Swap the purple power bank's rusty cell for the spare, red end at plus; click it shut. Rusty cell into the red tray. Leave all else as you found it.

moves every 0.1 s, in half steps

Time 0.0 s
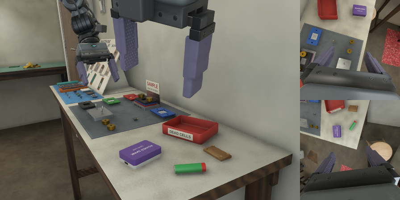C515 R500514329497593537576526441094e463438242 L458534436529584454417498444094e384422472

hold
B505500500
B517500500
B533500500
B546500500
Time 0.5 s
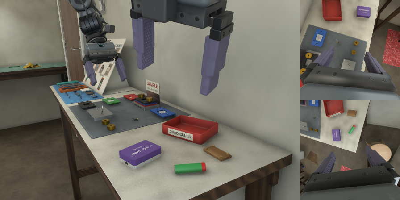C515 R509514334497593537576526441094e469438246 L466535440529584454417498444094e390422476

B552500500
B551500499
B545500499
B533500500
B517500500
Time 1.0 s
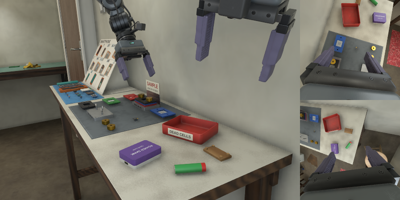C515 R531514345497593537576526441094e491438258 L488534452529584454417498444094e413422488

hold
hold
hold
hold
hold
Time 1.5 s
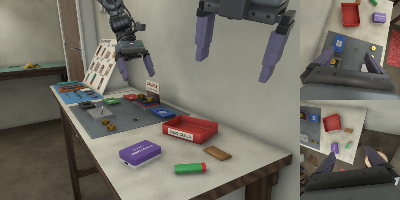C515 R530514345497593537576526441094e492438258 L487534451529584454417498444094e413422488

hold
R489510509501502496484 L499504492495500496484
R476522519503504492500 L496506482490500493500
R456538533504506488500 L488510472485500489500
R449550542505508484500 L489514465481500486500
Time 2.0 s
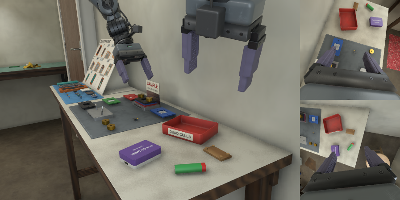C515 R523520350505592539576522438080e487441258 L486536447534578447417499444079e411424487

R440556548506510482500 L488518459476500482500
R436558550505510479500 L487518453474500481500
R435560552505510479500 L487518451474500481500
R435560552505510479500 L487518453473500480500
R436558550505510479500 L487516453473500480500
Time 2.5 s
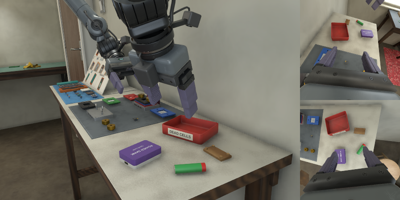C515 R506536365525587542573512432078e470451262 L483541434546555430417499445078e407435481

R435560549504510478500 L486516455474500481500
R439560547504510478500e440542558 L486516455474500481500
R444560543504510478500 L486516455473500483500
R456554533503508482500 L486516458475500484500
R475546521502506487500 L490512466481500486500
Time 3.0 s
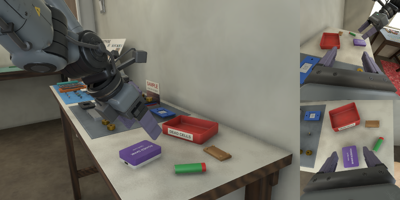C515 R491552376543580542568502427078e456461277 L478545422552528420416499445078e407449466

R491532509 L493508475485500489500
R495520504500502497500 L496504485490498493500
R500510500 L499502492
R499504502 L500502497498500499500
hold
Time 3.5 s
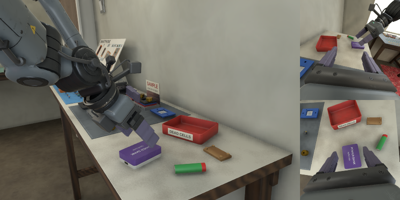C515 R490556376546579541567500426078e454463282 L478546419554521418417500445078e408454459

hold
R500516503
R500530503
R500530503
R500526500500498500467
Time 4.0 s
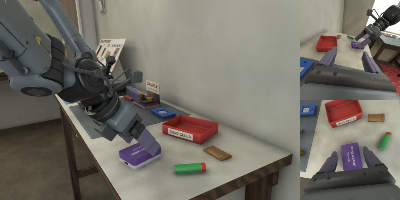C515 R491561377546579541567500426078e454464285 L478546419554521418417500445078e408454459

R500520500
R498514499
hold
R500502500
hold
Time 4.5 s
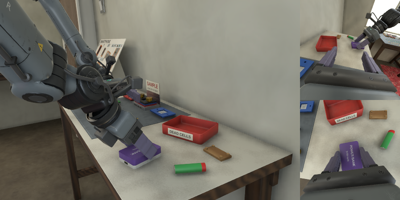C515 R491564377545579541568500426059e454464287 L478546419554521418417500445078e408454459

hold
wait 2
R500484503501492498500
R500468510502480497500
R500458527505458496500
R499456549508438496500
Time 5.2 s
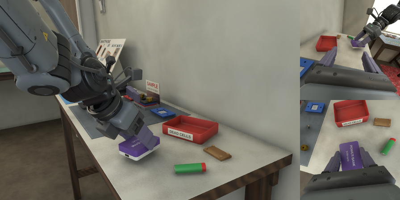C515 R490559380539577550579500439059e460462281 L477546419554521418417500445078e408454459

R497456562511428495500e581482485
R493460567512422497500e587482507
R489464569511420498500
R492466566510420500500
R487466565510420503500
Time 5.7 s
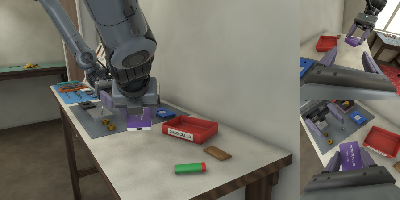C515 R488548397496570571600499506059e484457285 L478546419554520418417500445078e408454459

R484468563512424504500e606466595
R482472551509436504500e596458600
R486480537505452504500e569460588
R485490524503472502500e536476559
R488496516e514490528
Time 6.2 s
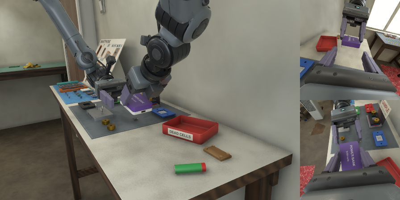C515 R484542410458565564584500555059e504449308 L478546419554521418417500445078e408454459

R492498507
R499498502
hold
hold
L511504485
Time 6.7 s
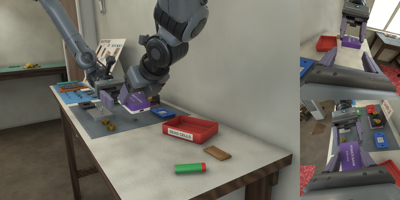C515 R483542411458564564583500555059e505448308 L478547419554521418417500445078e408454459

L521508468
L531512451
L533514448
L531512454
L525510466
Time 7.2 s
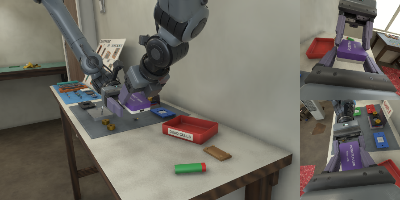C515 R483542410458565564583500555059e505448308 L485549407554520418417500445078e415457449

L518508476
L513506482500500500467
L509504487
L507502490
hold
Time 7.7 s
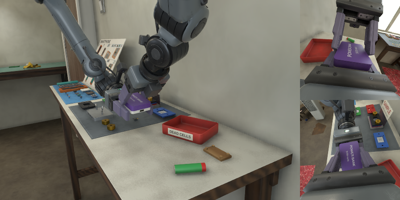C515 R483542410458565564583500555059e505448308 L489551403554520418417500445063e419458442

L501500498
hold
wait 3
R501480498
R505462494
R507458488500510500500
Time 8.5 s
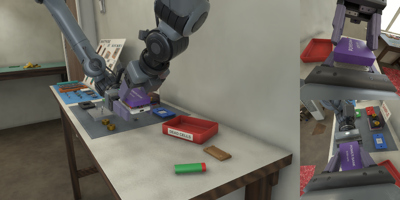C515 R484538410458564564583500555059e506447306 L489551403554520418417500445063e419458442

R509466474496524499500
R507480446494542498500
R513494421492560497500
R513510401491572499500
R513526401490576500500
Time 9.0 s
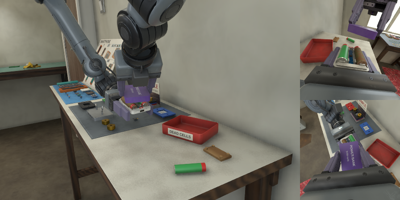C515 R487534393490570571599501514059e498446279 L489551402554520418416500445063e419458442

R513554415490578500500
R513582435488578499500
R510598460489578502500 L499500502
R508602479489576505500
R505588489492562504500
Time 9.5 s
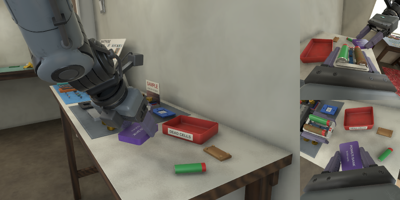C515 R490555378535577554583501444059e475458278 L489551402554520418417500445063e419458442

R502570494493548502500
R504546495496528502500
R500526500497510500511
R503512500
hold
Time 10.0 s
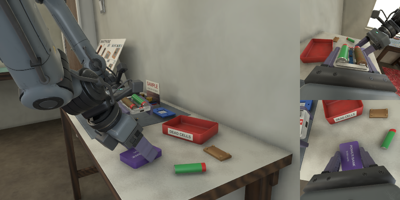C515 R491566377546579542568500426064e466463288 L489551402554520418417500445063e419458442

hold
hold
hold
R500484500500500500460
R499464502500494500460
R496450512504470498460
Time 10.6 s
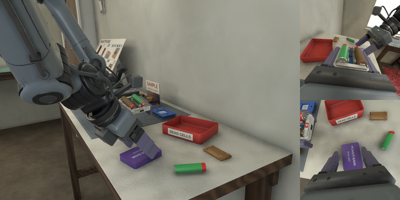C515 R490562377545579542569500428068e467462286 L489551403554520418417500445063e419458442

R496444526509448494460
R492440541510436493470
R485440554512430494500
R482444561512428497500
R481448560514428498500
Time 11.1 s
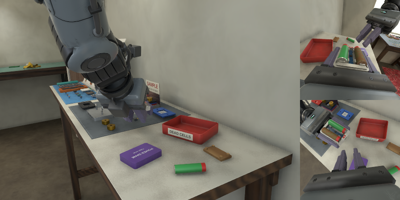C515 R488547389516572568598500478023e486454279 L489551402554520418417500445063e419458442

R480448562514426501500
R480454562513426502500
R478468563512428504500
R477486558511434505500
R482510539506452505500
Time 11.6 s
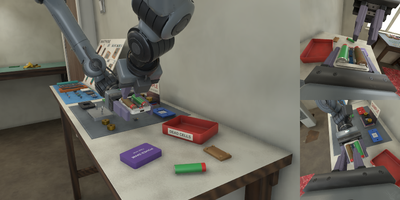C515 R482537405467562571590499543023e504447296 L489551402554520418417500445063e419458442

R489528519505472504500
R491528506503486502500
R498518503500494500477
R499510502
hold
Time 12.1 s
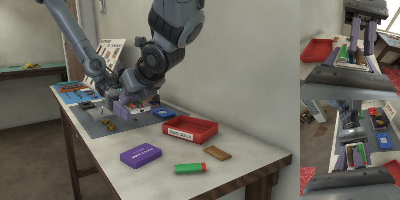C515 R480542408456561566583500556018e505448306 L489551402554520418417500445063e419458442

R500500500500502500500
hold
R502500501
hold
hold
R502486497
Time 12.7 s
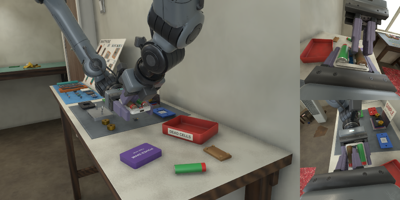C515 R480542408456561566583500555017e504448306 L489551402554520418416500445063e419458442

R505470494
R508460496500502500500
R515468496498506499500
R536480499497514498500
R560494499494520498500
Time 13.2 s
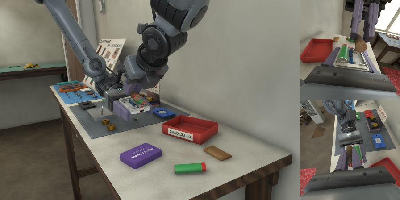C515 R484535407461562568587500550017e508445299 L489551402554520418417500445063e419458442

R579508503492526497500
R592518506491532496500
R594522507491534496500
R592526506490532497500
R588534505488532496500
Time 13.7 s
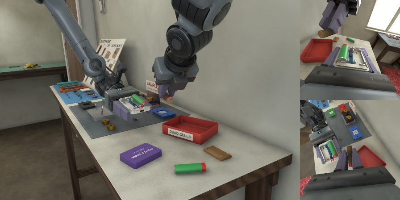C515 R506539408481568570596500526017e508445300 L489551402554520418417500445063e419458442

R582542506488532496500
R560552502491530499500
R537556500493526500500
R518546499493516500500
R506532499496508499500
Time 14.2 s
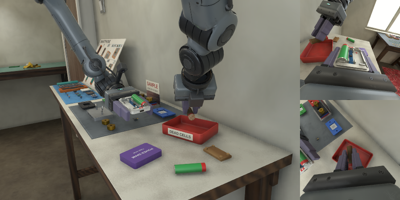C515 R523553408500575566600501499017e503449310 L489551402554520418417500445063e419458442

R503514500498504499500
R498504499
hold
hold
R497516500
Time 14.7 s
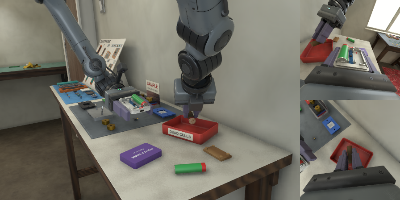C515 R523555408502576565600500498017e502450311 L489551402554520418417500445063e419458442

R496530502
R495534504
R499532502
R500524500
R500516500500500500511
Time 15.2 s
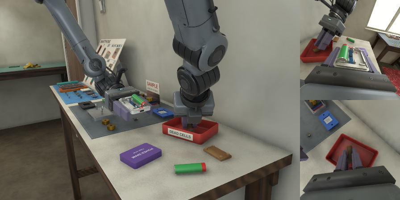C515 R523563409501576565600500498017e498452320 L489551402554520418417500445063e419458442

hold
hold
R501500498
hold
hold
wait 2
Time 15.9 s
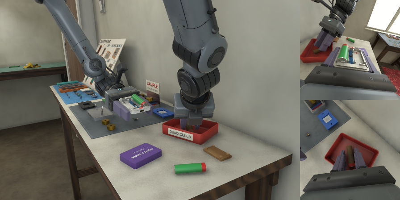C515 R523564409501576565600500498028e497452321 L489551402554520418417500445063e419458442

R500482500
R500464497497504500512
R502462477489524502500e510500425
R500466453478548503500
R495478429472560507500
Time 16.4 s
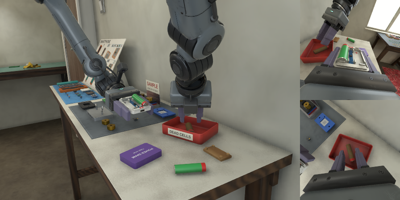C515 R523557405509580560599501485033e499452306 L489551402554520418417500445063e419458442

R495488419470566510500
R493496415471568516500
R490498416474568518500
R488500412475568521500
R485500412477568525500e453522480
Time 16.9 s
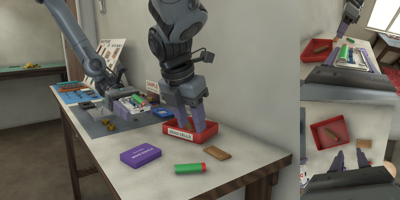C515 R520554380523595521566501424040e492455293 L489551402554520418417500445063e419458442

R483502415482568529500e443526486
R482506420486566529500e443524493
R484514431490558527500e450520503
R485520447492548524500e460516510
R490522470495532516500
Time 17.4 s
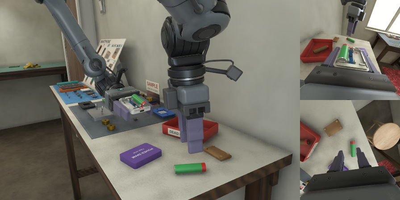C515 R516556360504600501513500401040e478461292 L489551402554520418417500445063e419458442

R493520490499516509500
R498512499
R500504500500502500500
hold
hold
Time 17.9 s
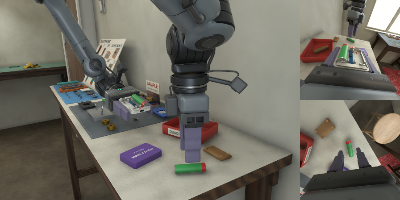C515 R515559358500600500506500400040e477462294 L489551402554520418417500445063e419458442

R502514501
R501530498500502500500
R500532500
R500526500
R500518500
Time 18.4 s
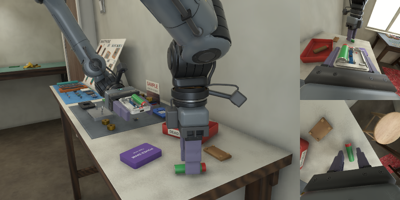C515 R515566358500600500505500400040e479461296 L489551402554520418417500445063e419458442

R500512500
hold
R500502500
R501500498500500500460
hold
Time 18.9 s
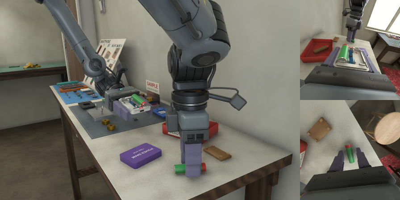C515 R515567358500600500505500400040e479461297 L489551402554520418417500445063e419458442

hold
hold
hold
hold
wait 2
R497486500500502500500
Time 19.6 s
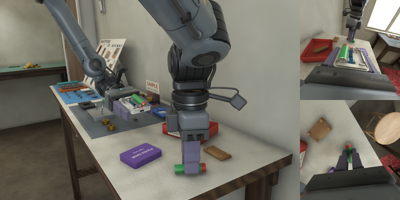C515 R515567358500600500505500400017e479461297 L489551402554520418417500445063e419458442

R496470502499508502500
R491458513500518503500
R482450529501526506500
R470452540500530507500
R463458550500532507500
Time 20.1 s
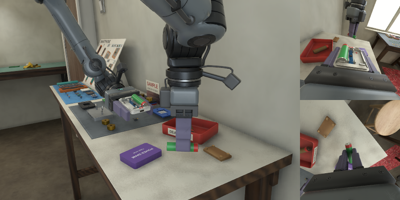C515 R512557362497600500489500401017e472464298 L489551402554520418417500445063e419458442

R460464555502534507500e447514538
R457468555502534507500e446512540
R456470557502534507500
R459470559502534507500
R459470559502534507500
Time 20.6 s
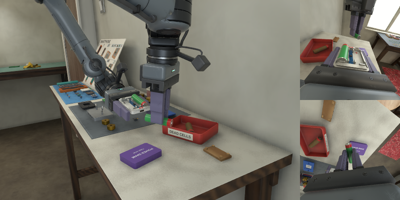C515 R500546379491599505455500411017e459466308 L489551402554520418417500445063e419458442

R459470559504534505500
R457470558504532505500
R457470558504532505500
R458472561505534504500
R459476559505532504500
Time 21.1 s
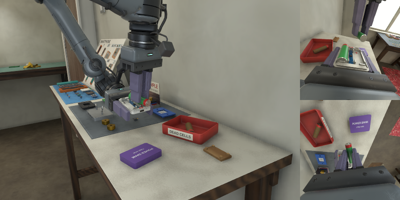C515 R488538396489599512429500430017e450466315 L489551402554520418417500445063e419458442

R465488551505528504500
R472500542505524504500
R484510525503516502500
R492514511
R498510503500502500500
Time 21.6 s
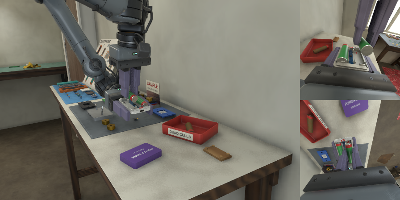C515 R482538405489598517417500444017e449466318 L489551402554520418417500445063e419458442

hold
hold
R500506500
R499512502
R498514503
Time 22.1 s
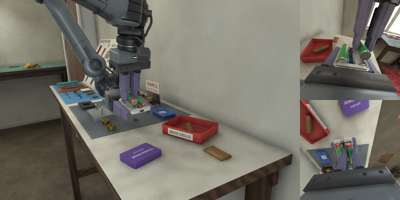C515 R481541405489598517417500444017e450466318 L489551402554520418417500445063e419458442

R498514503
R499518502
R499520502
R498518503
R496520502 L500496500500500500500
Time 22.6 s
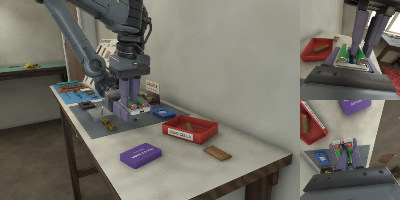C515 R481544406489598517417500444017e452466319 L488551403554521419417500445063e419458442

R497522500
R497520500
R498518496
hold
hold
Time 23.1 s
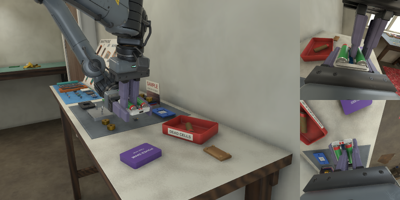C515 R480546407488598518417500444017e452466319 L488552403554521419417501445063e419458442

R501504496
R504496495500500500510
R502496497500500500506 L504496498
hold
hold
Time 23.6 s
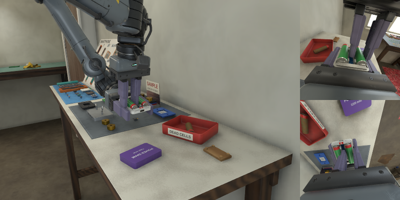C515 R481545406489598517417500445027e452466319 L489551402554521418417500445063e419458443

R500500500
hold
R502496501500500500540
R502482497500498500540
R504470491497494498540
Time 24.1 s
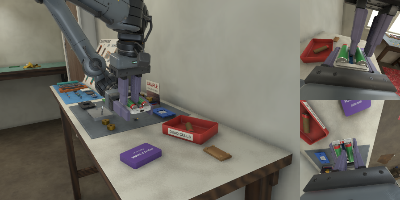C515 R481543406489598517417500444024e452466318 L489551402554521418417500445063e419458443

R507466478490474490540
R512468464482452484539
R515480449479440477500
R516496440480436473500
R517508436483434473500
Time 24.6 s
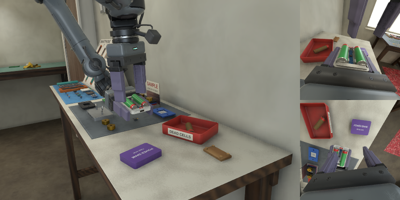C515 R485537393505600498455501411078e460466311 L489551402554521418417500445063e419458443

R518514441487434471500
R519518447491436469500
R517524450495438469500e613460451
R512528459498444472500e605454465
R506532468502448474500e595452488
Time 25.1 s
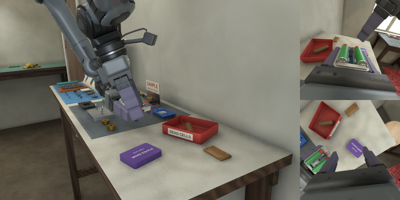C515 R489543380535594504512500401078e489458298 L489551402554521418417500445063e419458443

R505534476505448476500e585452510
R504540481507448478500e566458526
R503542485509450477500e544472535
R500540493511452478500e527482544
R500538500513454479500e511492545
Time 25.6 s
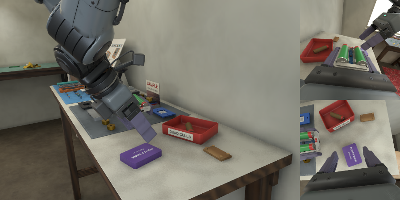C515 R491554376546583531556500417078e505448305 L489551402554521418417500445063e419458443

R502532504511464485500e497502528
R499524502508480493500e489510509
R497512500504492498500e490508500
R497504500
hold
